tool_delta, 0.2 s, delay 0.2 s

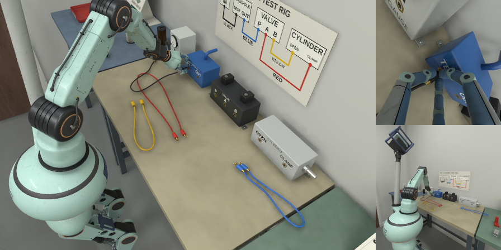R 5 867 1216, 57 69 44, 78 -30 -55, 10, tips 0 -13 145, 9 5 143, -12 8 145. Base. Camera 924, 2 73 68, 100 -2 0

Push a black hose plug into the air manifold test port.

R500500500500500500508t500495501i507504502m496501501 B500500500
